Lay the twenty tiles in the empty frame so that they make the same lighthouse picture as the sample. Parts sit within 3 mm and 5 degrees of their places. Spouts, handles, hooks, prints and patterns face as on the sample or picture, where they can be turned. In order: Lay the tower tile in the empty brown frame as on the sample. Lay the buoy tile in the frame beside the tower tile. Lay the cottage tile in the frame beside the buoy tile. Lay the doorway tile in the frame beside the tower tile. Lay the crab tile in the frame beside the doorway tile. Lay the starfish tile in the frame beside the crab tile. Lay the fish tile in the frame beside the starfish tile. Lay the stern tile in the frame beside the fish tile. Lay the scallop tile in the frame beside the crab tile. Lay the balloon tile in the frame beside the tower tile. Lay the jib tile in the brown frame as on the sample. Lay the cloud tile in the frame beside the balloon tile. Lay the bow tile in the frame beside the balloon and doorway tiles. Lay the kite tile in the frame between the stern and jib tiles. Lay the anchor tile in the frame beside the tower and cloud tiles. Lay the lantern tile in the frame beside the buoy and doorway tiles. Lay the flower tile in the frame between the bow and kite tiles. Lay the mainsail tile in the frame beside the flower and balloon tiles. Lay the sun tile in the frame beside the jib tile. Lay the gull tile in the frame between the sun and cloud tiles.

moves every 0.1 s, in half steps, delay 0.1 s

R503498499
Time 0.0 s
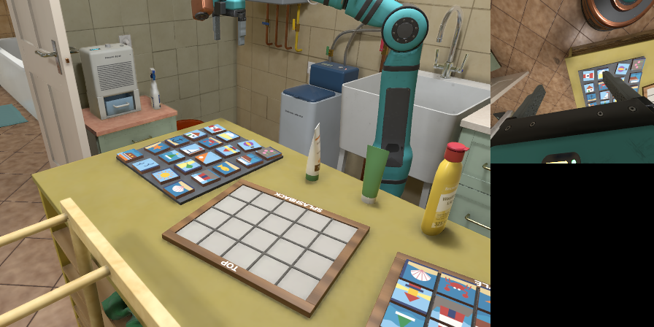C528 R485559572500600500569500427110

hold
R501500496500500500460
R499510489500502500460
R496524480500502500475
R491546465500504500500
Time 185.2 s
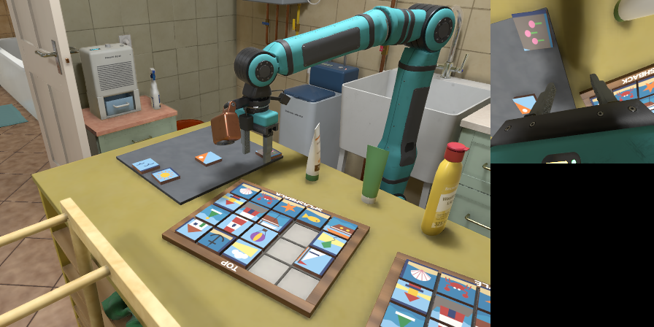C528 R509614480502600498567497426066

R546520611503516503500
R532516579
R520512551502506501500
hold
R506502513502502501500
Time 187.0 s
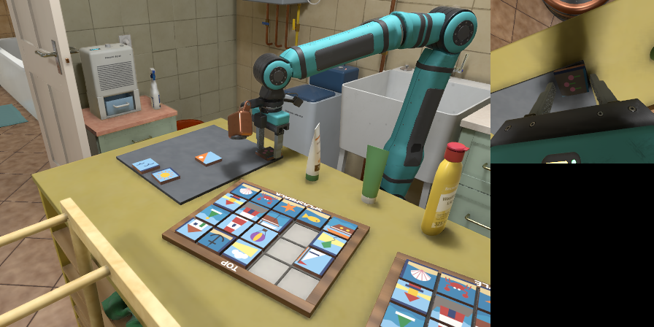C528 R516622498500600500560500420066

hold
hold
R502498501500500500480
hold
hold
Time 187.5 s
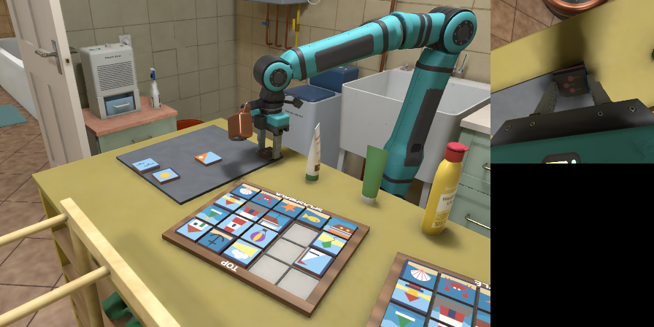C528 R516623498500600500560500420055

hold
hold
R502498501500500500490
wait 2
R502428501
R503362499
R503310491500494500500
R506304477500486500500
R509326448503468499500
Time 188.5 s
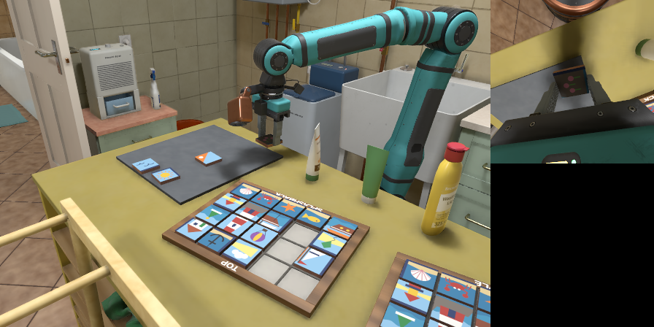C528 R516609498499600500560500420054

R514352416503450497500
R518384379503428497500
R523412354502414494500
R525442335500404494500
R528466328501398492500
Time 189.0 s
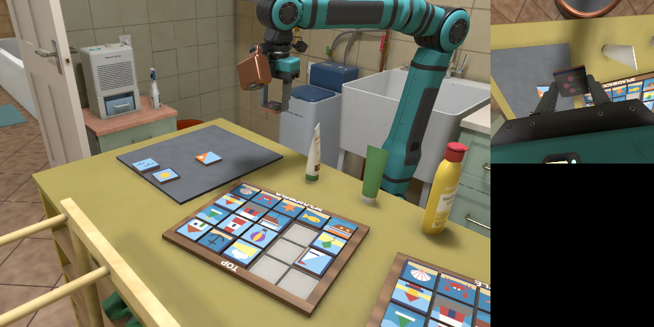C528 R518582482500600502582501443054

R526482325501396492500
R527492323499396491500
R527496323499396491500
R527502323497396490500
R527516323497396490500
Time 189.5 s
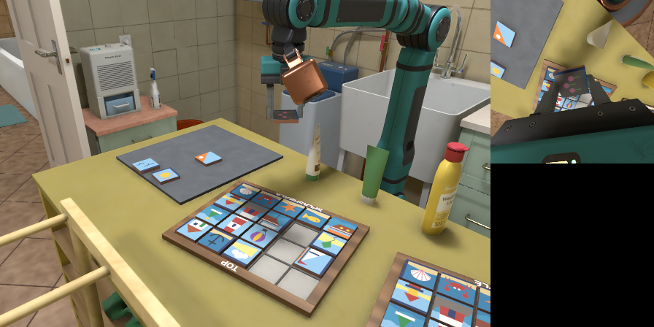C528 R523577447503600504599496512054

R526536325497396490500
R526570331497402490500
R524602345496410492500
R520630376496428492500
R514648410498446495500
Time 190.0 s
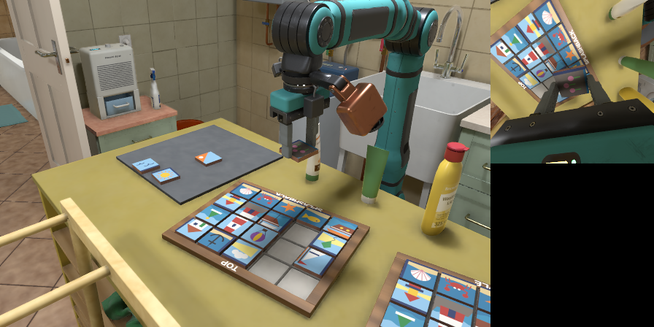C528 R527585419506600506576492565054

R510650446497466497500
R505644472
R504616489498492499500
R503588497
R502554501
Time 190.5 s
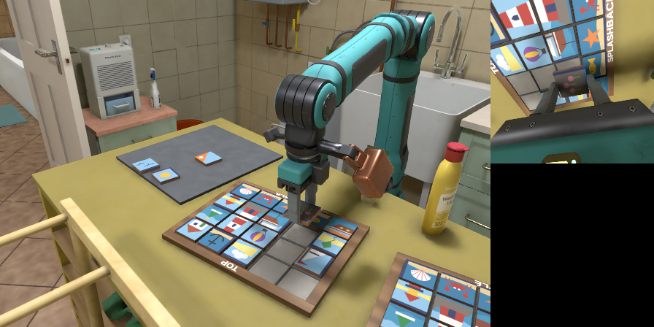C528 R529612407507600506558491581054

hold
hold
hold
hold
hold
